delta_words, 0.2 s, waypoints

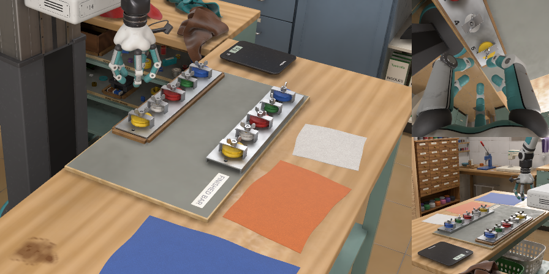R -133 833 1616, 0 100 0, -35 0 -94, 50, tips 0 -33 147, 31 -10 147, 19 27 146, -19 27 146, -32 -10 146. Camera 997, 4 53 85, 100 -7 0

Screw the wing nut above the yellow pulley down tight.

R left 16 up 16 away 8 tipaway 0 open 1t500500500i501500500m500500500r500501500l500500500
